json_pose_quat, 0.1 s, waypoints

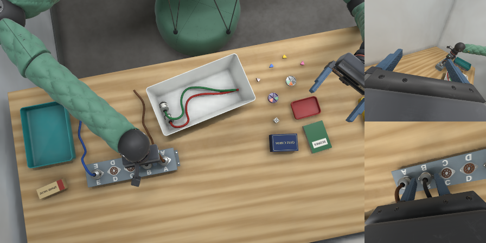R 806 -523 81, 27 -4 -96, -15 -99 0, 45. L 826 14 344, 51 -86 -7, -86 -51 3, 110. Camera 821 -398 1105, -11 4 -99, 34 94 0
{"right": {"position": [0.806, -0.523, 0.081], "rotation": [0.011, 0.987, -0.075, 0.138], "gripper": 0.045}, "left": {"position": [0.826, 0.014, 0.344], "rotation": [0.345, 0.643, -0.351, 0.587], "gripper": 0.110}}

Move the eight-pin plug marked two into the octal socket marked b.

{"right": {"position": [0.803, -0.522, 0.142], "rotation": [0.009, 0.987, -0.075, 0.139]}, "left": {"position": [0.825, 0.014, 0.344], "rotation": [0.345, 0.642, -0.351, 0.587]}}
